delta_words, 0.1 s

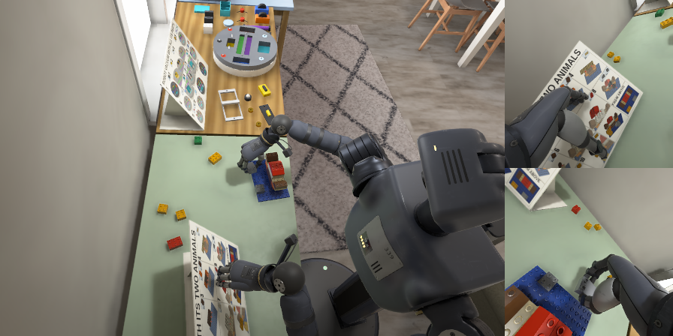R 78 1082 718, 0 100 0, -93 0 -38, 26, tips 15 25 124, 24 67 125, 6 67 125, -10 42 56, -22 42 51. L 48 957 260, 0 100 0, 94 0 -34, 96, tips 15 12 123, 21 -106 124, 4 -106 125, -13 -107 122, -28 -104 102. Base. Camera 1159, 6 83 55, 100 -8 0

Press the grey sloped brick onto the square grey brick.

R right 23 down 2 near 38 cw 7 close 15t502518495i499492498m500491497r500501500l500500500 B500500500
